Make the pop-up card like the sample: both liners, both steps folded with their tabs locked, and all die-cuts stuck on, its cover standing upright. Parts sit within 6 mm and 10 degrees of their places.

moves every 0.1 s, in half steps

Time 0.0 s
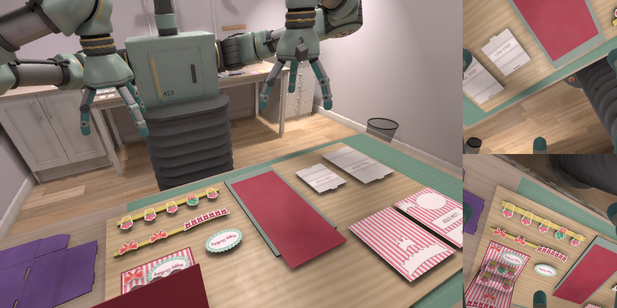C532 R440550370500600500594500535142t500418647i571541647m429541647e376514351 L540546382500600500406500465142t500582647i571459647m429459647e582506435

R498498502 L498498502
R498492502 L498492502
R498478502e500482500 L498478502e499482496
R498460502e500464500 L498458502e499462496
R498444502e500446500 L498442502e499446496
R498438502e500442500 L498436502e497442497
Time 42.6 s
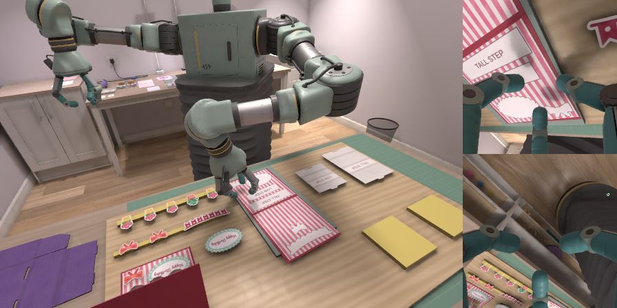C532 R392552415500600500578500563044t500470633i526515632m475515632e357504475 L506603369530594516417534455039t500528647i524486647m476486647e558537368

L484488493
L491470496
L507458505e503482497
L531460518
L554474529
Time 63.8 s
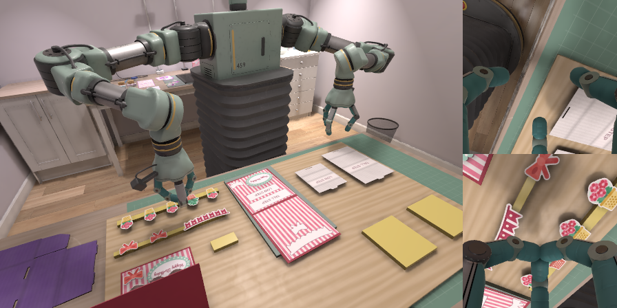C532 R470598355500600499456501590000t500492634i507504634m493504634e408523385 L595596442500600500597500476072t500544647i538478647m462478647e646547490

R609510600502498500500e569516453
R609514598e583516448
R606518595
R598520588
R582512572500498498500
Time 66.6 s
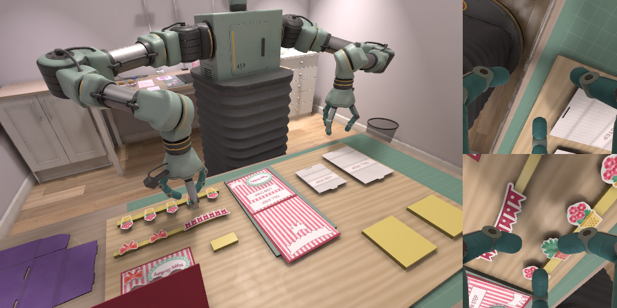C532 R470600355501600500456500590040t500472633i524514633m476514633e408523385 L595596442500600500597500476072t500544647i538478647m462478647e646547490

R390492406
R391492408498502502500
R394492411
R401494418498502502500
R427504439
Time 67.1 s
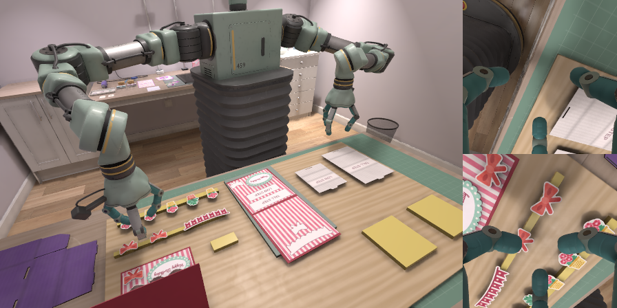C532 R446598335500600501458500591040t500472633i524514633m476514633e403522388 L595596442500600500597500476072t500544647i538478647m462478647e646547490

R455516463
R480514484
R493506495
hold
hold
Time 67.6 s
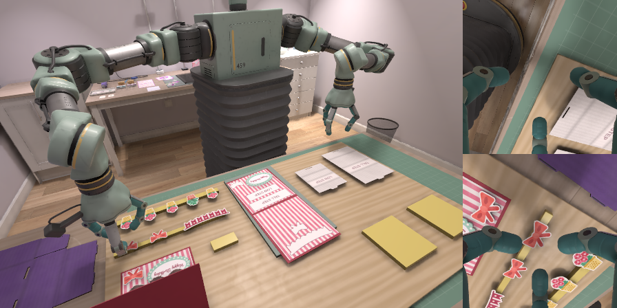C532 R440601329500600500458500591040t500472633i524514633m476514633e404523388 L595596442500600500597500476072t500544647i538478647m462478647e646547490

hold
hold
R503496503
hold
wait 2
R503518503
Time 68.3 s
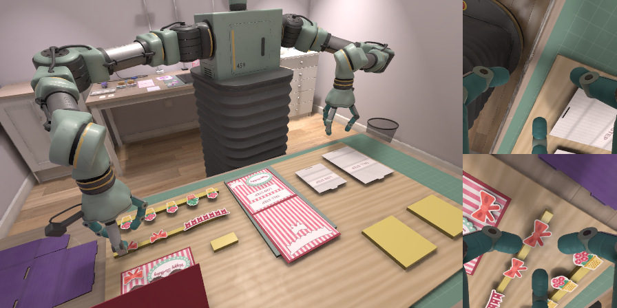C532 R440601330500600500458500591040t500472633i524514633m476514633e404523388 L595596442500600500597500476072t500544647i538478647m462478647e646547490

R503540503500500498500
R501548504
R500538502
R502520502
hold
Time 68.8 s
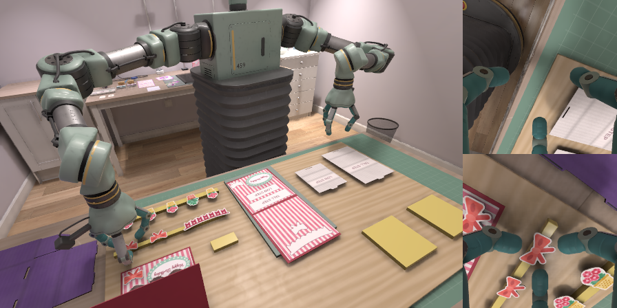C532 R440610330501600500458500591040t500472633i524514633m476514633e406526387 L595596442500600500597500476072t500544647i538478647m462478647e646547490

R501498504
hold
hold
Rt500505500i496497500m504498500
Rt500506500m504497500
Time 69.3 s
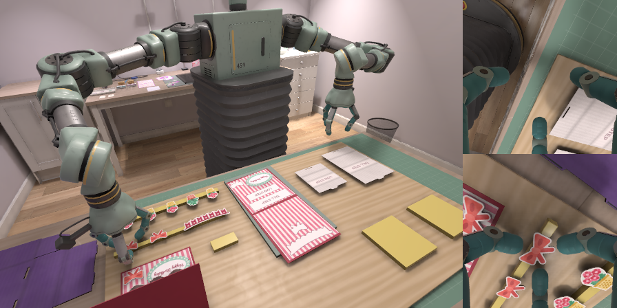C532 R440610330501600500458500591036t500474633i522513633m477513633e406526387 L595596442500600500597500476072t500544647i538478647m462478647e646547490

Rt500505500i495497500m504497500
Rt500504500i495497500m505497500
Ri495497500m505497500
Rt500503500i495497500m505498500
Rt500503500i500500499m501500500
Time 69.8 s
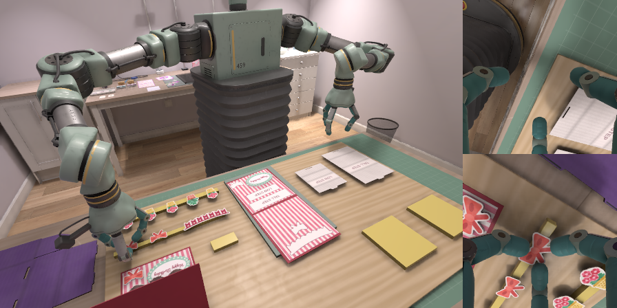C532 R440610330501600500458500591024t500480633i518510634m483510633e406526387 L595596442500600500597500476072t500544647i538478647m462478647e646547490

Rt500504500
Rt500504499m500500499
Rt500504500
Rt500504500
Rt500500499i498499499m502498499
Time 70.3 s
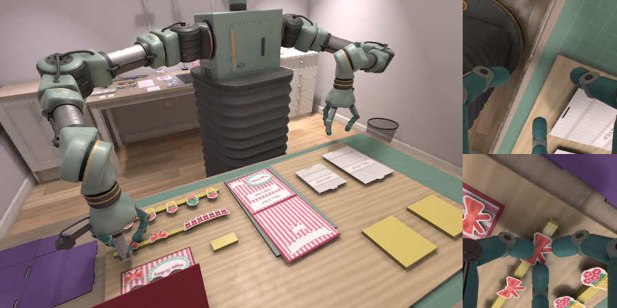C532 R440610330501600500458500591022t500485633i518511633m483511633e406526387 L595596442500600500597500476072t500544647i538478647m462478647e646547490

Ri498498499
hold
Ri498499499
hold
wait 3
R500488502
